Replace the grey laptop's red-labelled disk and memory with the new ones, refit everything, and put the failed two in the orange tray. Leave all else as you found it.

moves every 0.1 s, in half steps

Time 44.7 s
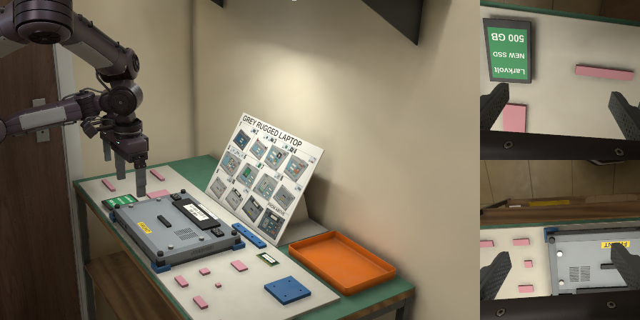C522 R436642553500600500446500584110e414533494 L401674668500600500446500584110e319631632

R498498500 L498498500
B502497499
B508490497
B516480494
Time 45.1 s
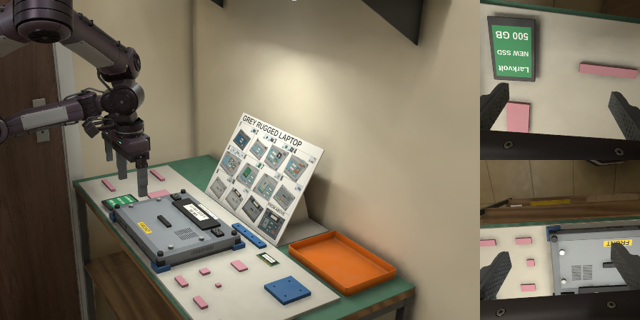C522 R438641552500600500446500584110e416533493 L404674667500600500446500584110e322631632

R504502498 L504500498 B523469491
B529461488
B533455487
B536451486
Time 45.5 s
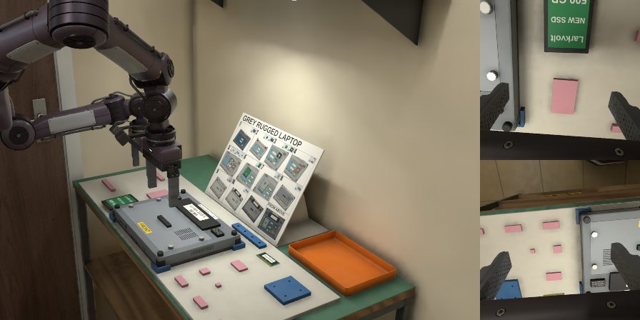C522 R459642539499600500449500586110e432533483 L430674655500600500449500586110e343631624

B537449485
B537450485
B535453486
B532458487
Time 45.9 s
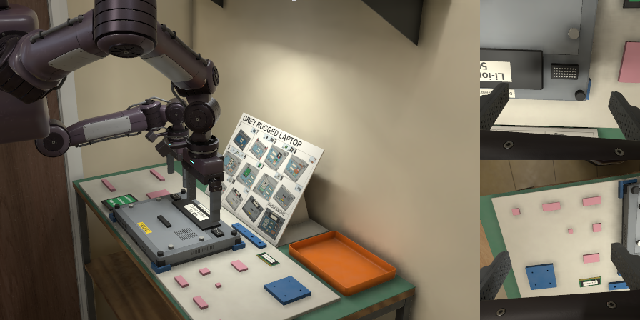C522 R480642524499600500453500588110e453533467 L456674641500600500453500588110e371631612

B527464489
B521472492
B513482495
B506492497
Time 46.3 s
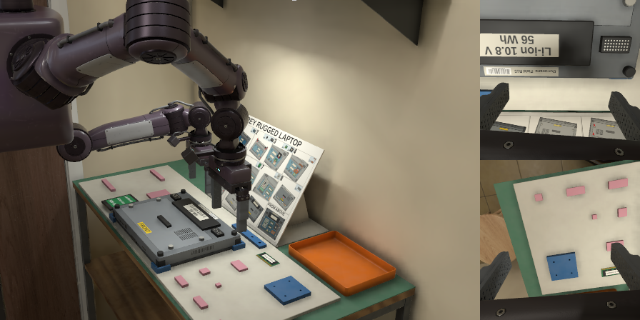C522 R495642514499600500455499589110e465533457 L473674631499600500455500589110e386631605

hold
hold
hold
hold
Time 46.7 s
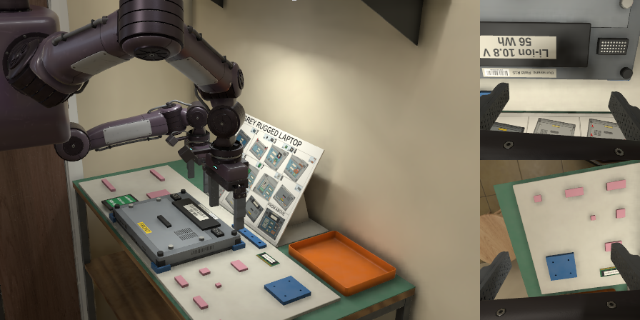C522 R493641514500600500455500589110e466533457 L472674632500600500455500589110e387631605

hold
hold
hold
hold
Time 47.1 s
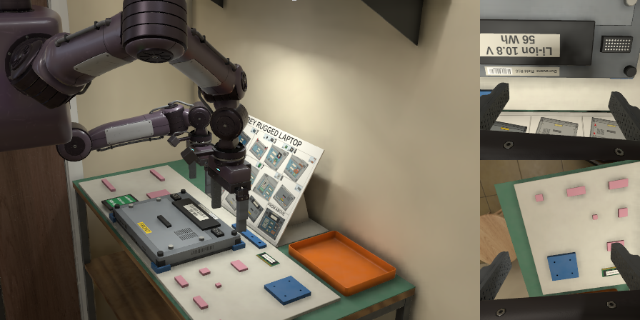C522 R494642514499600500455500589110e466533457 L473674631500600500455500589110e387631605

hold
E501500
E514498
E541494
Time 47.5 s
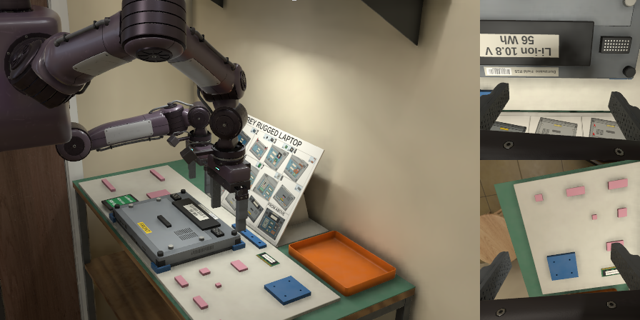C522 R494642514500600500455500589110e466533457 L473674631500600500455500589110e387631605

E575489
E603485
E617483
E612483
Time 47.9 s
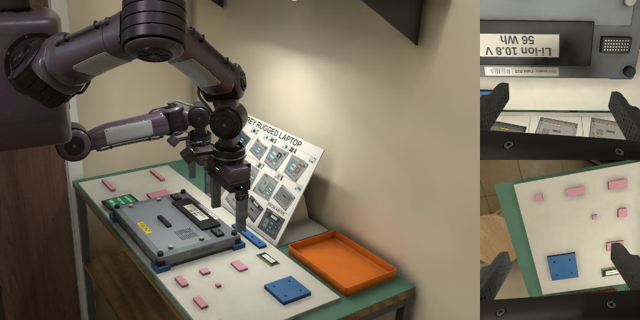C522 R494642514500600500455500589110e466533457 L473674631500600500455500589110e387631605

E588487
E553492
hold
hold
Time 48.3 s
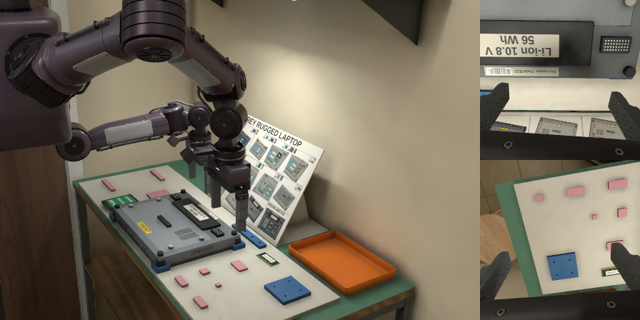C522 R494642514500600500455500589110e466533457 L473674631500600500455500589110e387631605

hold
hold
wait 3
L502494501501502498500
L511486505506504495500
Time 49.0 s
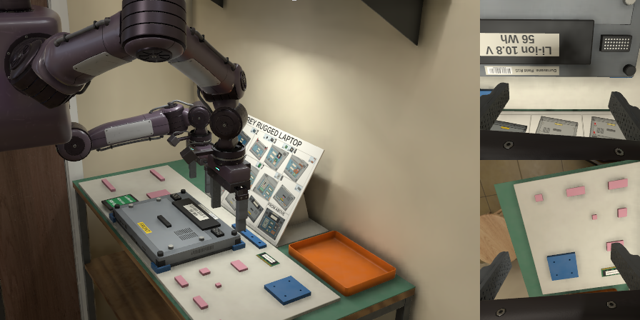C522 R494642514500600500455500589110e466533457 L473673631501600501456499590110e387631605

L523472509513506489500
L537460510516510485500
L547448510521516481500
L555436503526520477500
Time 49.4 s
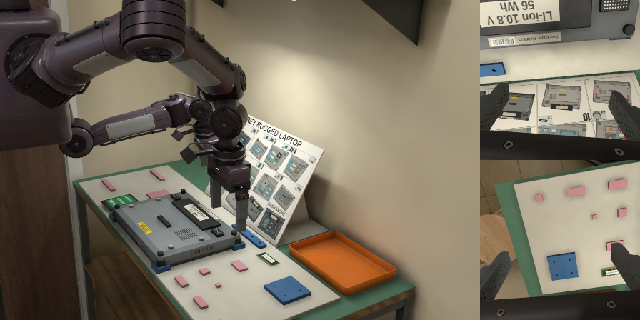C522 R494642514500600500455500589110e466533457 L481665633511599512463493592110e388630610

L559426493528524471500e516484543
L560422482529530469500
L555422468528536471500
L550424455528540471500e514472562
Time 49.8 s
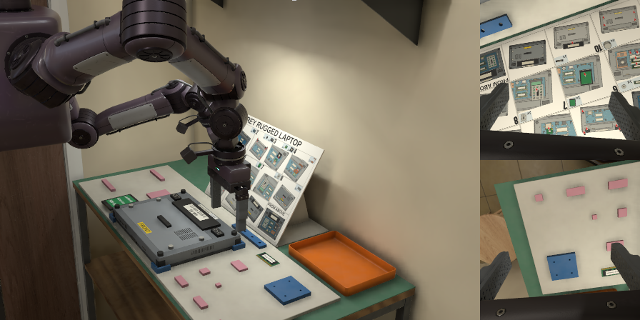C522 R494642514500600500455500589110e466533457 L496647628540587529484476596110e390626621

L547422445528546468500e518462574
L541424440527554470500e518450584
L526440437524560478500e514440587
L499466440521560488500e510428589
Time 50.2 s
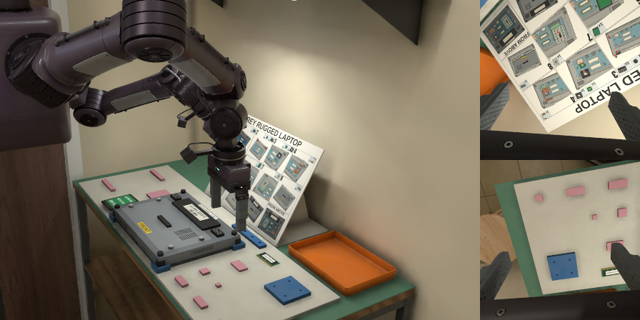C522 R494642514499600500455500589110e466533457 L504634616564572525511459591110e393616638

L472494450517560500500e502420590
L460508474514556508500e494412587
L458508497509550511500e486408581
L452510515507546515500e479402574
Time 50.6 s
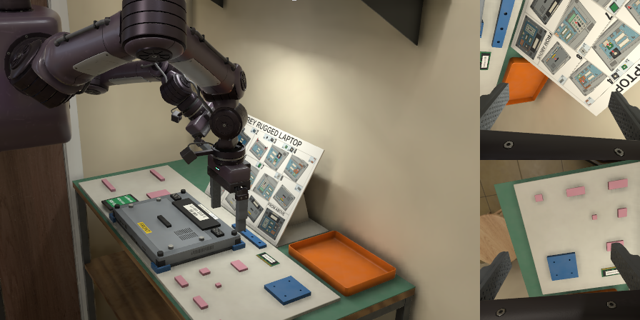C522 R494642514500600500455500589110e466533457 L496635609568574502551451570110e392598657

L442512529503540520500e469402567
L431512541499534522500e461406554
L421510544495528524500e454416543
L414508547491522526500e447424536
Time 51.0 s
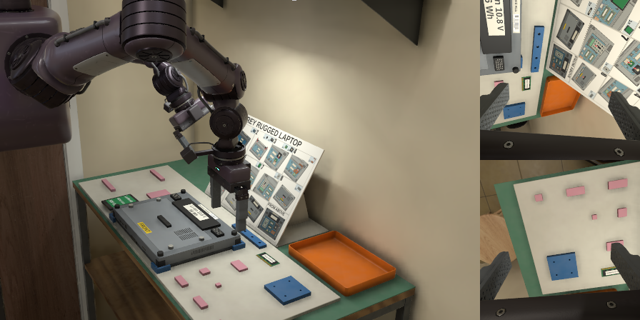C522 R494642514500600500455500589110e466533457 L480638618553584487574462556110e383578669

L411504544487516525500e443432528
L413500538484512523500e444444519
L417496529483510520500e446456513
L422492523482508519500e451462509
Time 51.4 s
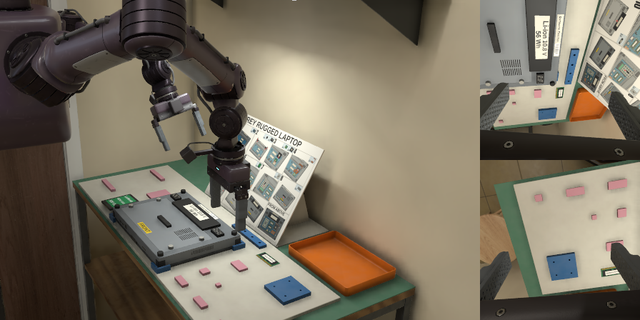C522 R494641514500600500455500589110e466532457 L461638626537589473583482552110e370565674

L429490516483504517500e456468506
L441488509483502513500e462476502
L452488502485502511500e470484503
L460488501487502508500e477490498
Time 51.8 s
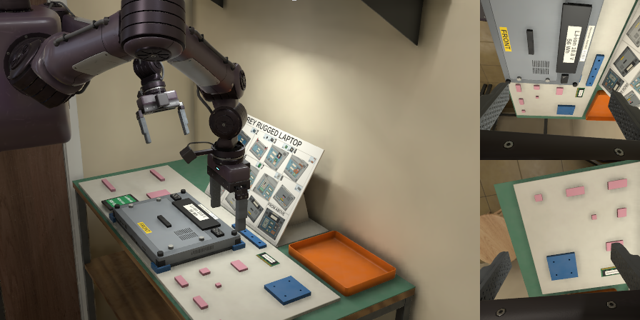C522 R494641514500600500455500589110e466533457 L449636628528588461585496552110e360559675

L471492499489502505500e485490497
L481494499493502503500
hold
hold
hold
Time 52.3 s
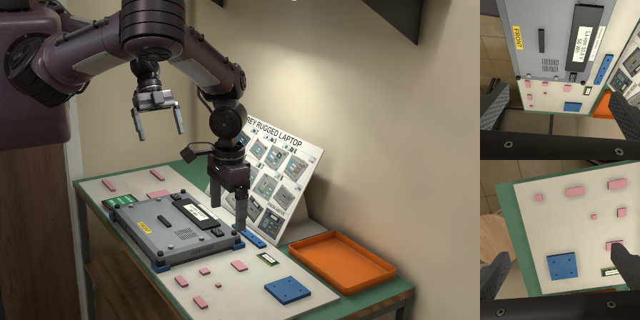C522 R494642514500600500455500589110e466533457 L446635628526587457586500551110e356558675

hold
hold
L497498498
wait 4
R500498497
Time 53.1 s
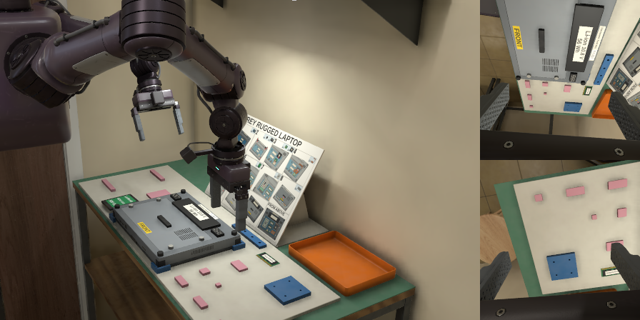C522 R494642514500600500455500589110e466533457 L446635628526587457586500551110e356558675

R503498492503502500500
R504496488504504501500
R506496485504506501500
R507496483506508499500
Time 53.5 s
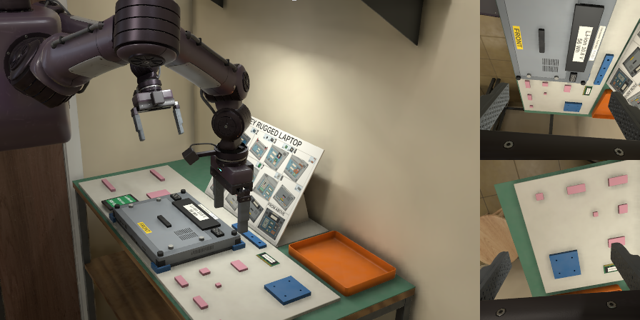C522 R496641512499600503458497591110e464534454 L446635628526587457586500551110e356558675

R507496480507508500500
R507496480509508501500e483512476
R507500480512508501500e480514473
R506502482512508501500
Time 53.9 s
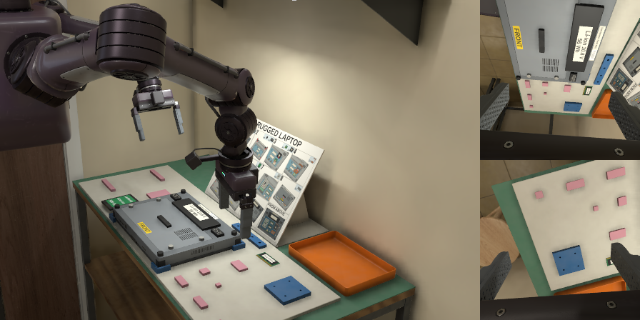C522 R498641508499599511464489593110e459538447 L446635628526587457586500551110e356558675

R503502482513510502500
R501506488518510503500
R496510495520508502500e473546468
R493512503522506504500
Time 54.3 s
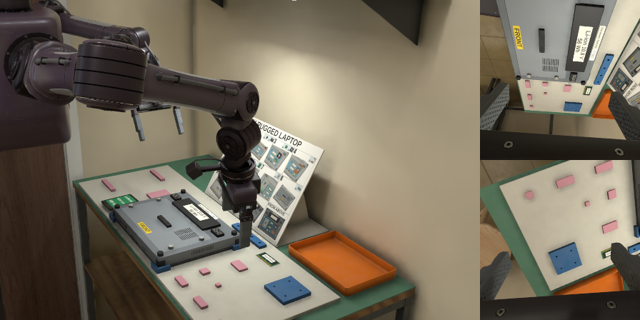C522 R498643506498597525471476592110e453548438 L446635628526587457586500551110e357558675

R492514514525504506500
R488518526527502507500
R484520540528500505500e481570486
R480520555531498505500e484584496
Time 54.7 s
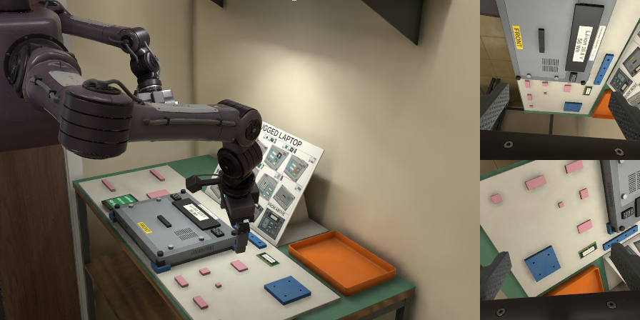C522 R496648514494589544473456586110e448563434 L446635628526587457586500551110e357558675

R475518568533496506500e489590505
R475514583534492507500e500588517
R473516589531490508500e509588529
R476508598530486507500e519580538
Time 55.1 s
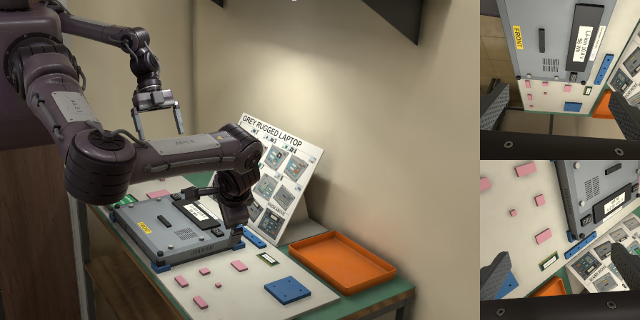C522 R492651532485575564471435570110e447581437 L446635628526587457586500551110e357558675

R472504608528482505500e529570548
R467496617526480504500e535564557
R461488622525476503500e540558568
R453482624524470500500e545550577
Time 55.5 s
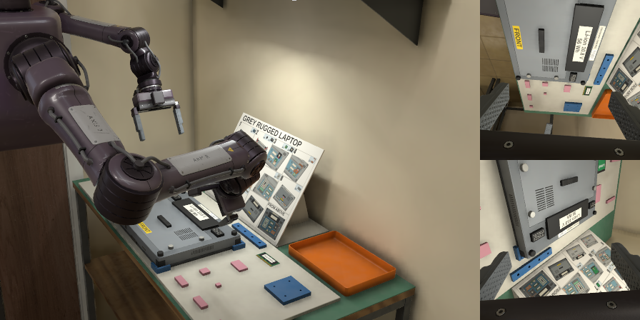C522 R485651555473562573464423553110e455595449 L446635628526587457586500551110e357558675

R447476625522468496500e551538583
R440470624519466494500e553524590
R435466618517462493500e556510597
R432466608515460489500e555498601
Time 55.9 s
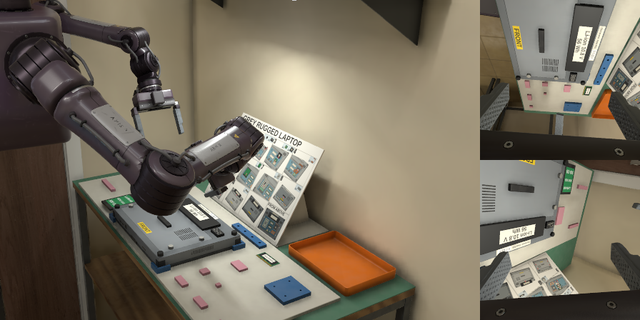C522 R471644585452552571449418526110e466601468 L446635628526587457586500551110e357558675

R430468597511460485500e552486602
R430470587508458481500e549472602
R432476574505458479500e544460603
R436482562502458477500e536450600
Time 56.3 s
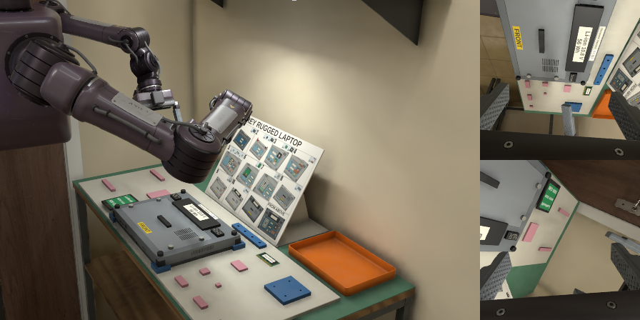C522 R456638604440556556433426502110e476595490 L446635628526587457586500551110e356558675

R442488549502460474500e530442598
R453494538498462472500e522436592
R466500527495464469500e514430587
R477504518495466466500e508428582
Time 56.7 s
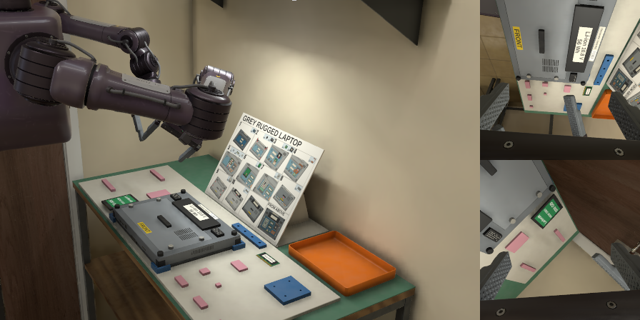C522 R448638612439569539422440484110e482582510 L446635628526587457586500551110e356558675

R489506512493468465500e499424576
R501506506492472467500e495426573
R512506501490474466500e486426567
R523504499490476466500e480426562
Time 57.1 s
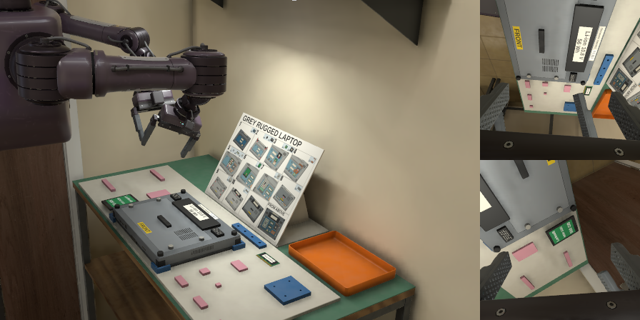C522 R447640614452585522414460468110e481566525 L446635628526587457586500551110e356558675

R531502498490478466500e479432556
R536498494492482467500e473440547
R541494495492484470500e472444542
R542492493491486471500e471452541
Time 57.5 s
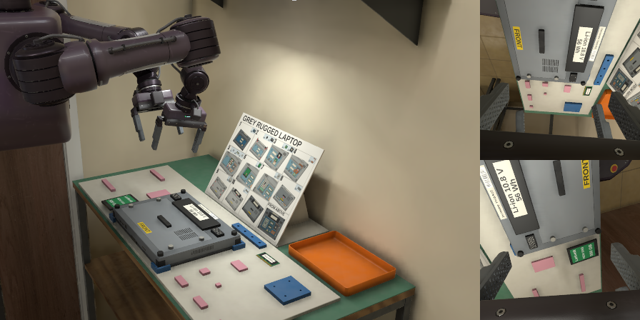C522 R456640614472595510412478458110e476552534 L446635628526587457586500551110e357558675

R544488494493488473500e471454533
R541488495494490474500e472458529
R536486494494492478500e474468526
R532484496496492482500e478474521
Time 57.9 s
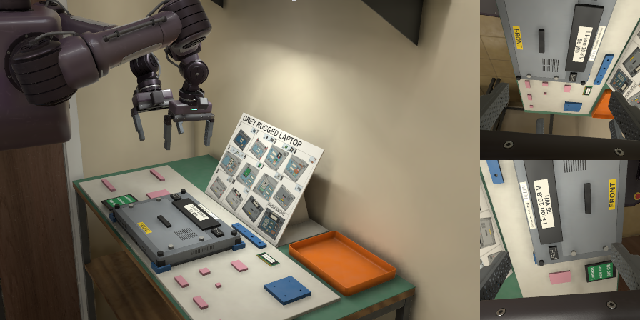C522 R466637614492600502413494451110e470542540 L446635628526587457586500551110e357558675

R528488495496494485500e480480518
R521490495497496488500
R512490497499498492500
R508494496499500494500
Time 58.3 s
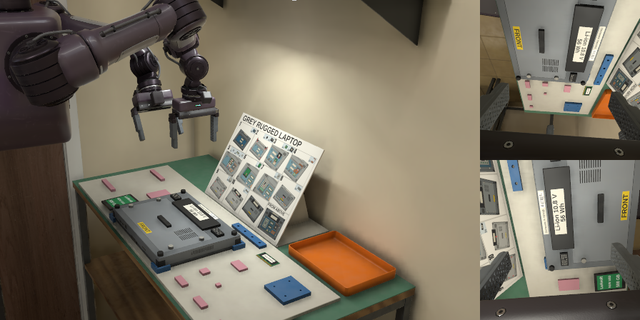C522 R470635614500600500414500448110e467538542 L446635628526587457586500551110e357558675

hold
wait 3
R498498496
R497498493
hold
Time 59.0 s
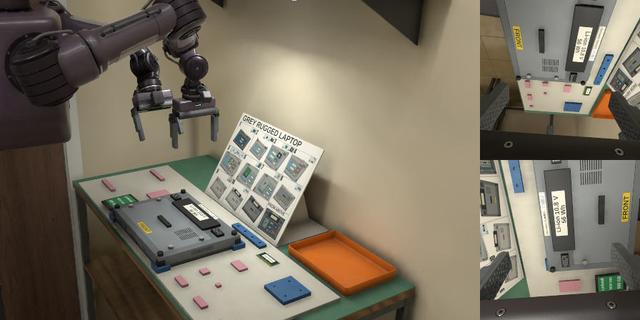C522 R470635613500600500414500449110e467538542 L446635628526587457586500551110e357558675

hold
R498498496
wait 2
R500504497 L500504497
R500514497e496518505 L500516497e506518499
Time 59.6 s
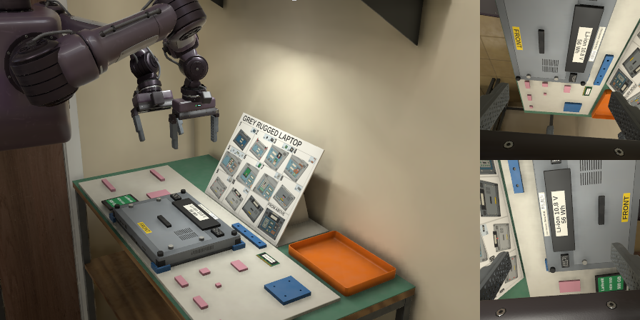C522 R470636613500600500414500449110e467538542 L446636628526587457586500551110e357558675

R498528496e496532505 L498528496e504532501
R498540496e496542505 L498538496e504540501
R500548497e498548506 L498546499e507544500
R498546496e498548506 L498548499e507544500
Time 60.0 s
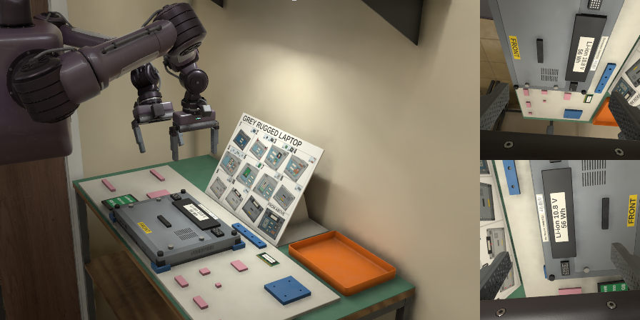C522 R470646613500600500414500449110e467546542 L446645628526587457586500551110e357566675

R500540497e498544506 L500542497e506540499
R500538497e498542506 L500536497e506538499
R498532496e496538505 L500530497e504534501
R498536496e496542505 L500536497e504538501
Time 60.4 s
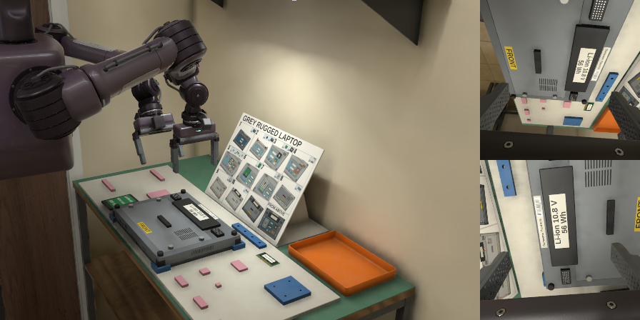C522 R470654613500600500414500449110e467555542 L446654628526587457586500551110e357575675

R498540496e498546503 L498540496e504544501
R500542497e498548506 L498544496e504546501
R500536497e496544505 L500538497e504540501
R498540499e496544505 L500538497e506540499
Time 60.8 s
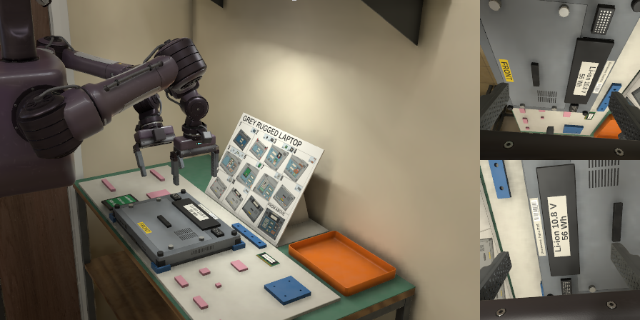C522 R470663613500600500414500449110e467564542 L446663628526587457586500551110e357584675

R498540496e496546505 L500538497e504542501
R498540496e498546503 L497540498e504544501
R500538497e498546503 L498540499e504544501
R500532497e498542503 L500534497e504542501
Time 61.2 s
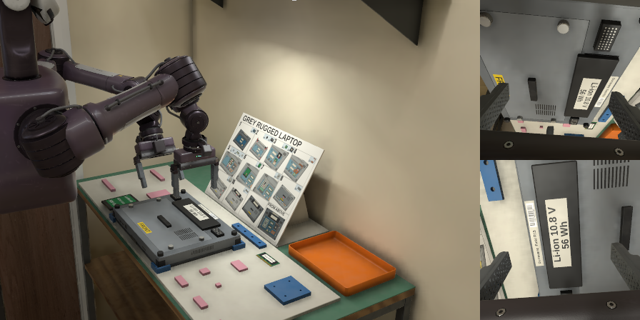C522 R470672613500600500414500449110e467574542 L446673628526587457586500551110e357594675

R500522497e498530503 L500520497e504532501
Re496516505 L498508496
hold
hold
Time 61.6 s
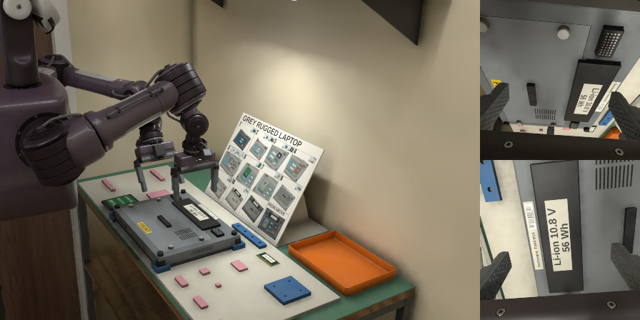C522 R470674613500600500414500449110e467577542 L446674628526587457586500551110e356598675

hold
hold
R497522498500498500466 L500500497500500500460
R497544498 L500498497500500500460
R497556498 L498498499500500500460
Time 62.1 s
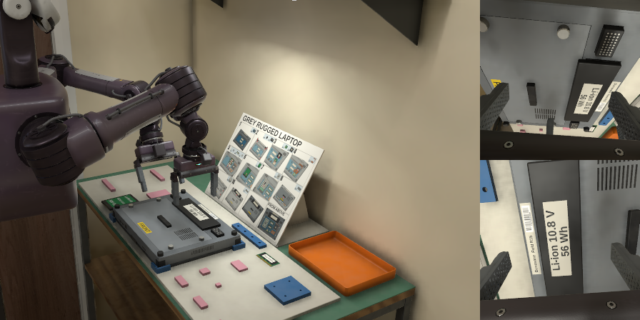C522 R470678613500600500415500448110e467580543 L446674628526586457586500551110e357598675

R497556498
R497546498 L500500497500500500460
R498532499502500501500 L501502496500500500460
R500516497 L503514490500500500460
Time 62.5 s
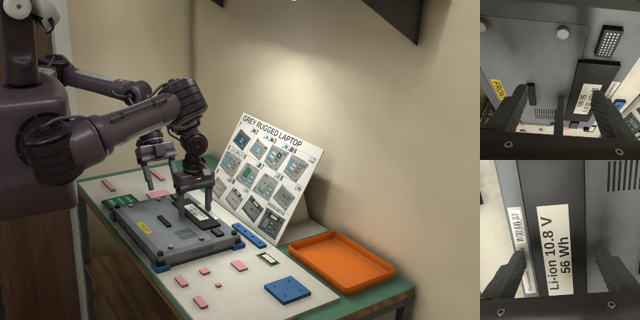C522 R470689613500600500415500448076e468587545 L446675628526586457586500551063e357598675

L507530483502500501460
L512544477502500501460
L514552473500500500466
L511544478e532508501
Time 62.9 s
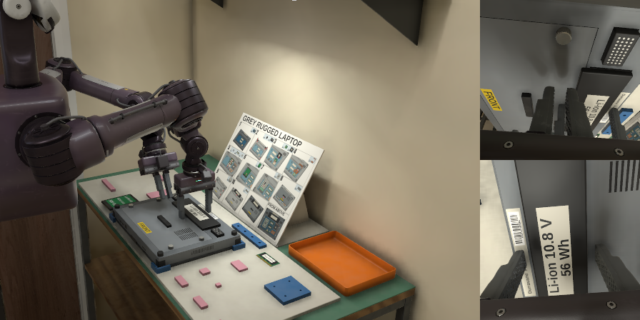C522 R469690613500600500415500448076e468587545 L449684624525587457586500551005e363601675

L506532485
L505522494
L500518497
L498512499
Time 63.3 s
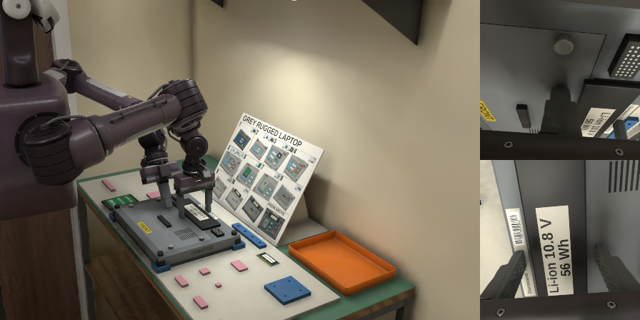C522 R469690613500600500415500448076e468587545 L450688622526587457586500551000e365602674

R501500498500500500460
R501500498500500500460
R501500498500500500460
hold
